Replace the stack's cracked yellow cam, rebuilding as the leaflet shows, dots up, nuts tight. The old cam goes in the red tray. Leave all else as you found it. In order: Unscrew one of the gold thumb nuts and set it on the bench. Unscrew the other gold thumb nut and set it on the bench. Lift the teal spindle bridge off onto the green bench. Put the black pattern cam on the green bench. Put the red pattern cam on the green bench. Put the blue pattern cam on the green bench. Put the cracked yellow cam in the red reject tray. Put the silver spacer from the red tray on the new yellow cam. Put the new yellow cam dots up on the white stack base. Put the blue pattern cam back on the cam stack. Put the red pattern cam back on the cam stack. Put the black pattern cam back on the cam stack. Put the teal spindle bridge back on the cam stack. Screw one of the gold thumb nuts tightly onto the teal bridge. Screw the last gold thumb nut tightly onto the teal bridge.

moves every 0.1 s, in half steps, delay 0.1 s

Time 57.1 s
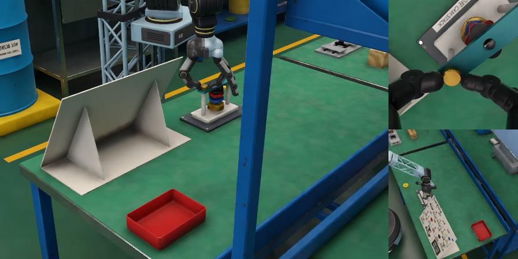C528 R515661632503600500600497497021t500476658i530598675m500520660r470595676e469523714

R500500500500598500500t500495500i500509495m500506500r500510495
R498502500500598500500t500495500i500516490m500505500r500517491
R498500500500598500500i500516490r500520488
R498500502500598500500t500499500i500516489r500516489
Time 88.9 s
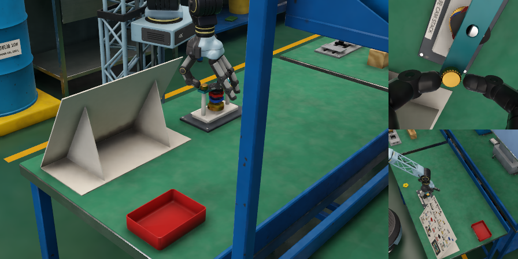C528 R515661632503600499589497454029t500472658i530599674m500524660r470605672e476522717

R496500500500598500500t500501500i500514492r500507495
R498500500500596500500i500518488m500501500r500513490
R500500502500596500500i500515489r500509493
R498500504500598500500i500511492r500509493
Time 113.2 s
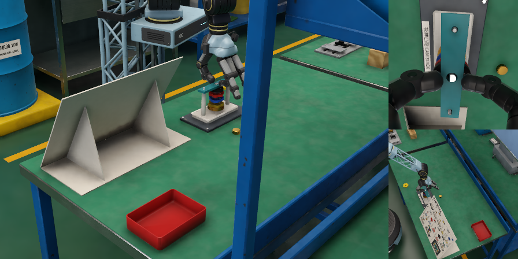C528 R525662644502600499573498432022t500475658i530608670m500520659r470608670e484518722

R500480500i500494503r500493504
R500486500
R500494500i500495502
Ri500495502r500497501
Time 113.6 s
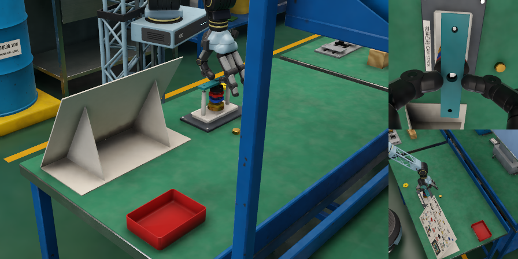C528 R525660644502600499573498432022t500475658i530600674m500520659r470600674e483517724

Ri500495502
R500498500i500496502r500498501
R500494500r500496501
R500488500
R500480500
R500478500
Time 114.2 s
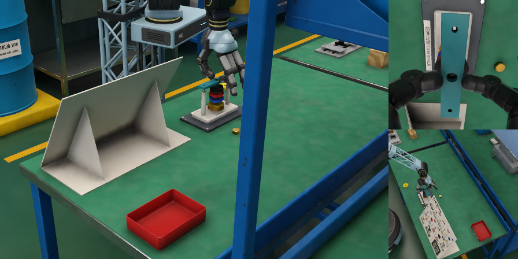C528 R525658644502600499573498432022t500475658i530595676m500520659r470595676e483517725

R500484500
hold
hold
hold
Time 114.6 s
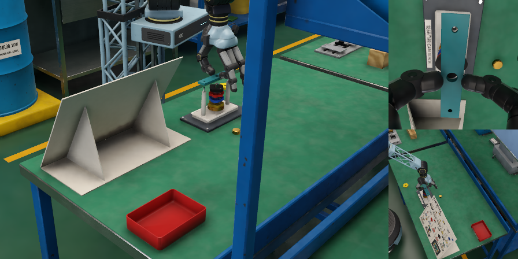C528 R525655643502600499573498432022t500475658i530595676m500520659r470594676e483516726

Ri500513493r500511495
Rr500513493
Ri500513492r500513493
Ri500513492r500513492
Ri500513491r500513491
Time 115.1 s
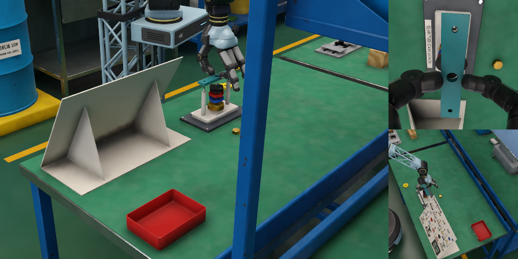C528 R525656643502600499573498432022t500475658i530607670m500520659r470606670e483516726

Ri500512491r500512491
Ri500511491r500510493
Ri500508493
hold
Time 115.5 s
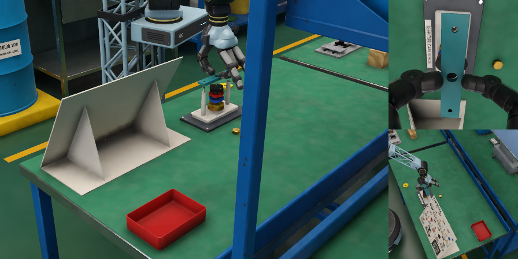C528 R525656643502600499573498432022t500475658i530622659m500520659r470621660e483516726

hold
R536502488500484500500
R571506475502468500500
R591518466502458502500
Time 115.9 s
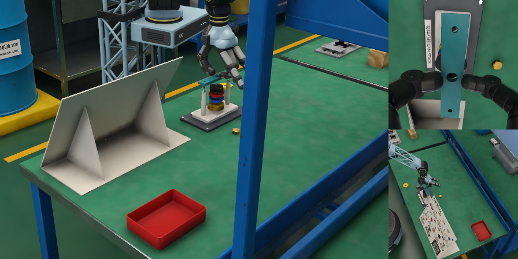C528 R527655643502600499575498434022t500475658i530626655m500520659r470623658e483517725

R585528464500458502500
R579538469500460500500e525550439
R571550469500464500500
R563562473500472500500
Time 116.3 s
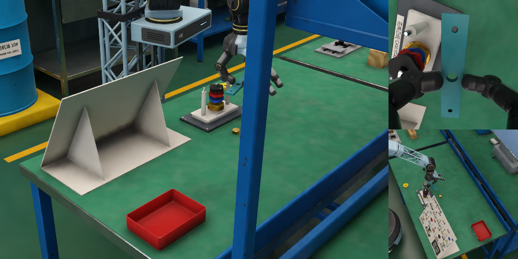C528 R545661636501600501591500459022t500475658i530626655m500520659r470623658e490526713

R557570480500480500500
R551576486500488500500
R544582488498492500500
R534582493498494502500
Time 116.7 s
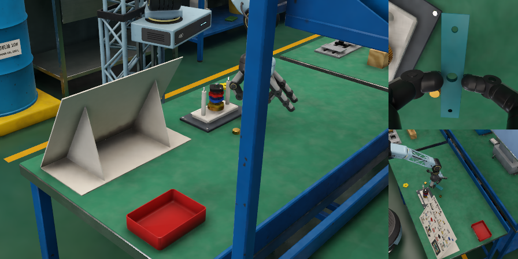C528 R557675632500600503597501474022t500475658i530626655m500520659r470623658e497538702

R526576497
R514554499500498500500
R504528500
R498506500498500498500
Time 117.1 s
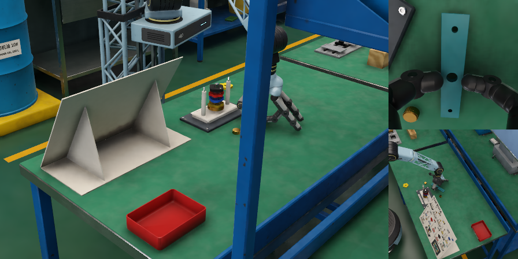C528 R562690631498600503597502477022t500475658i530626655m500520659r470623658e504547695

R498504500
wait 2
Rt500508496m500489495r500502498
Rt500501500m500499500r500501500
Rt500499500m500501500
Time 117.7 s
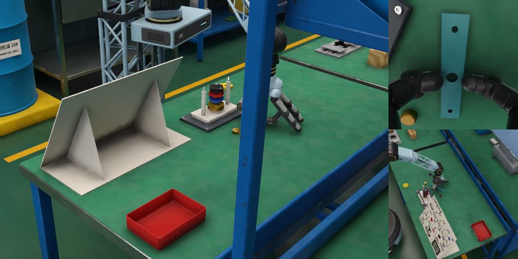C528 R562691630499600502597501477022t500475658i530626655m500521659r470623658e504547695

hold
R500500500t500498500m500501500
R500496500t500498500m500502500r500502498
R500482500t500493500m500506500
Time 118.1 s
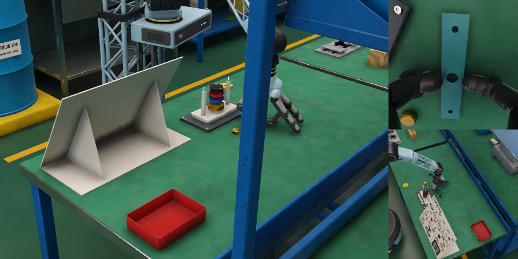C528 R562691630499600502597501477024t500474658i530626655m500521659r470621660e504547695

R496464500500498500500t500492500i500499501m500509501r500503497
R482440503500492500500t500490501m500511501r500504496
R466424505500484498500t500493500r500505496
R450416512500476498500t500496500i500499501
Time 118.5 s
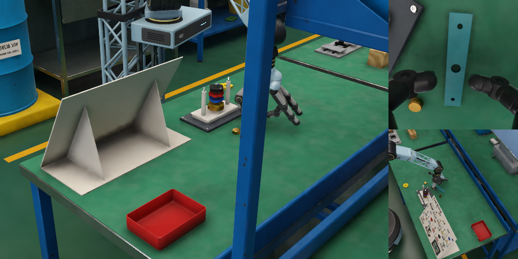C528 R560682630499600502598501481042t500466658i530625656m500531660r470620661e502543697

R439416519500470498500e429444537
R433424523500472498500
R425432527502476498500
R419444531502486498500
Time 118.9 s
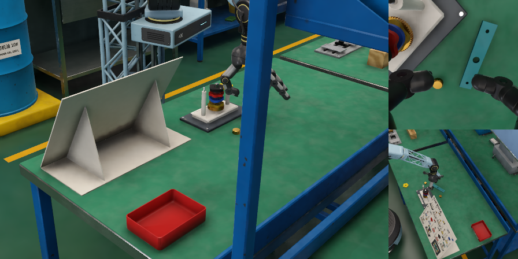C528 R547666634501600500600499500047t500463658i530625657m500534660r470624657e489532706

R413452536
R408462540502502498500
R414470540
R443484526
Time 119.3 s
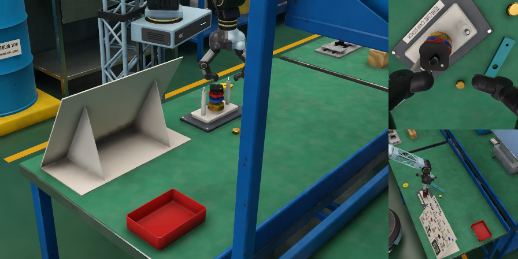C528 R530657642503600501600497504048t500463658i530625657m500534660r470625657e477521718

R478496511502502500500
hold
hold
R500530500
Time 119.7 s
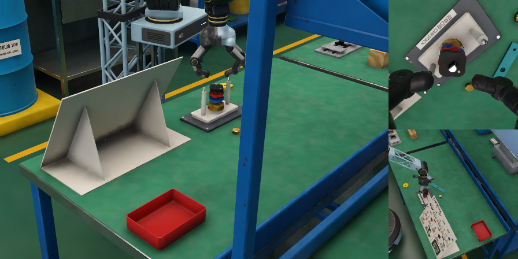C528 R525655644503600501600497503048t500463658i530625657m500534660r470625657e473518722

R502558498
R500558498
R500532500
R500510502498500500500
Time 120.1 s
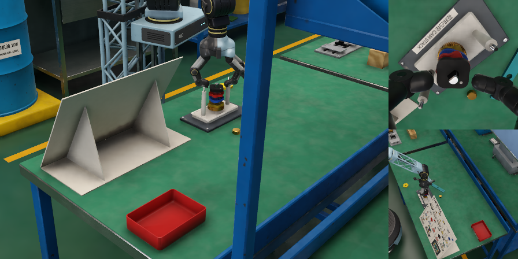C528 R525665644503600502600497503048t500463658i530625657m500534660r470625657e474521717

hold
hold
hold
hold
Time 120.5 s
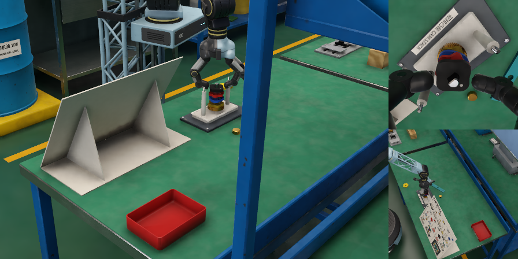C528 R525665644503600501600497503048t500463658i530625657m500534660r470625657e475522717

hold
R500500500t500503500m500497500
Rt500506500m500493500
R500502500t500510500m500490500
Rt500507500m500495500
Rt500501500m500499500
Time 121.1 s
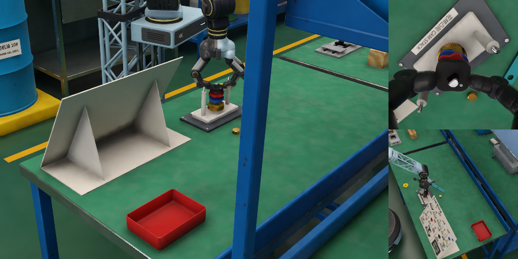C528 R525665644503600501600497503038t500468658i530625657m500529660r470625657e475522717

Rt500502498i500497503m500494497r500498502
Ri500495504r500497503
Rt500503498i500494505
R500500500i500495504m500495499r500497502
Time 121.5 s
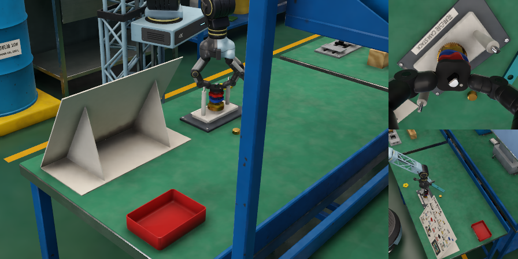C528 R525665644503600501600497503037t500468658i530621660m500528659r470623659e475522717

R500494500t500504499i500496503m500494499r500498502
R500486500i500496503m500494498r500498502
R500478502t500505498i500496503m500492497r500495504
R500466500t500506498i500496503m500491497r500497502
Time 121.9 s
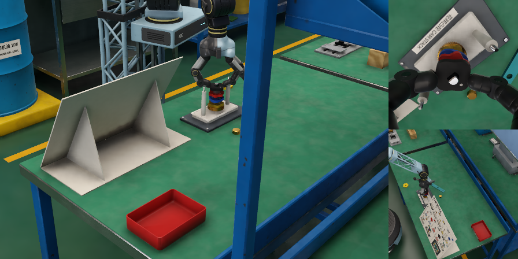C528 R525664644503600501600497503037t500468658i530616664m500528660r470620661e475521717

R500454500
R500456500t500507498i500497502m500489496r500502498
Ri500497502m500488495
R500496500t500508497i500497502r500504497
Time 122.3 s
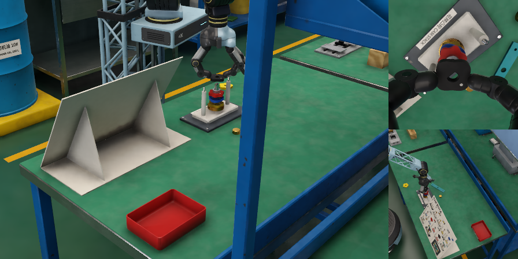C528 R525656644503600501600497503036t500469658i530613666m500528660r470612667e474518722

Ri500497502m500487494r500504497
Rt500509496i500497502m500486494r500503497
Ri500512491r500505496
hold
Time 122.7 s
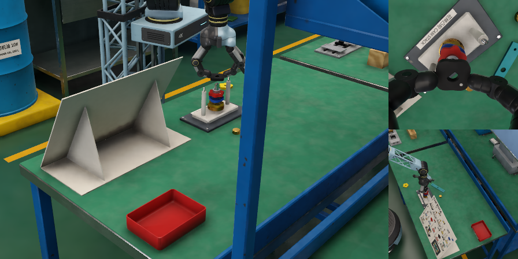C528 R525656644503600501600497503036t500469658i530610668m500528660r470612668e474518722

Ri500512491r500505496
Ri500508493r500505496
Rr500505496
hold
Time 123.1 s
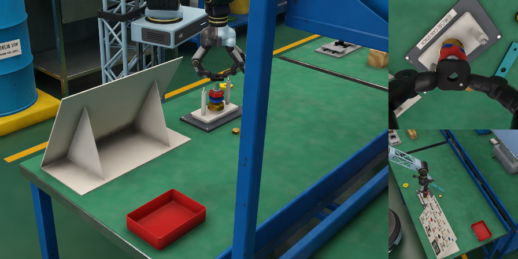C528 R525656644503600501600497503036t500469658i530624657m500528660r470614666e474518722

Rr500505496
hold
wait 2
R519494535500508500500e505488520
R539492572500514500500
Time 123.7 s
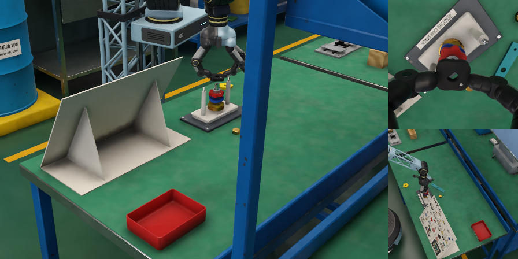C528 R525656644503600501600497503036t500469658i530626655m500528660r470617664e474518722

R552496594
R554508592
R551528580502494500500
R549546574502490498500
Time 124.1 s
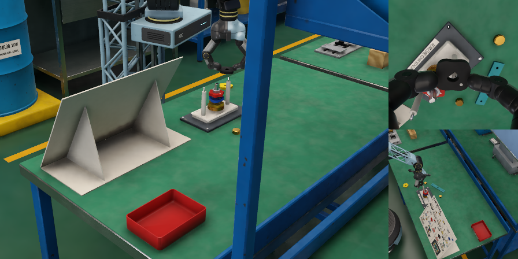C528 R535656662503600501600497497036t500469658i530626655m500528660r470617664e478513731

R549564564502488498500
R544576552502492500500
R542584542
R542586536
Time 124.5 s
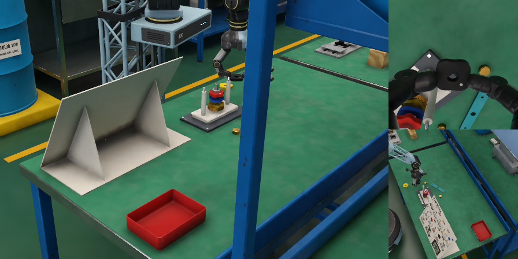C528 R545670674503600502600497504036t500469658i530626655m500528660r470617664e485515728

R535588531500500498500
R531584523500502498500
R518564511
R508536504
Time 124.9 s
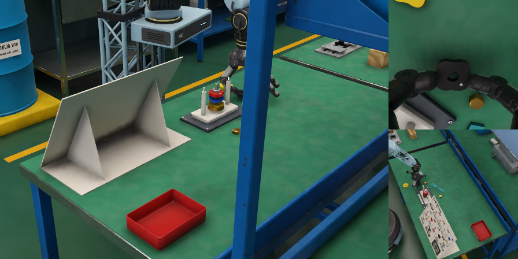C528 R552688680503600503600497503036t500469658i530626655m500528660r470617664e495523718

R500512500
hold
hold
Rt500505498m500493497
Rt500500501m500499500r500501500
